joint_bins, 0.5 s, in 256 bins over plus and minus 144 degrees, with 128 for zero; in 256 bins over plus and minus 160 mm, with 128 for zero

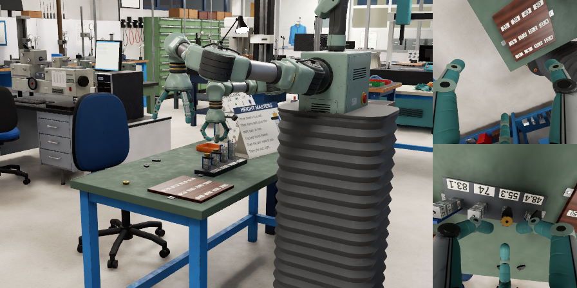R joints 77 11 -84 72 -139 109 135, 565 -33 116, 0 -1 -100, 34 94 -1, 41, tips 0 -29 132, 25 14 133, -24 14 132. L joints 113 71 -101 106 -122 122 -97, 424 420 303, 0 0 -100, 0 -100 0, 142, tips 0 82 147, 71 -41 147, -71 -41 147. Torso joints 431. Base. Camera -611 1779 582, 53 -82 -22, -84 -54 1

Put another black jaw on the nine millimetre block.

128 128 128 128 128 128 128 73 128 128 128 128 128 128 128 128 128 128 128 128 128 128 128 128 255 128 128 128 128 128 128 128 128 128 128 128 126 130
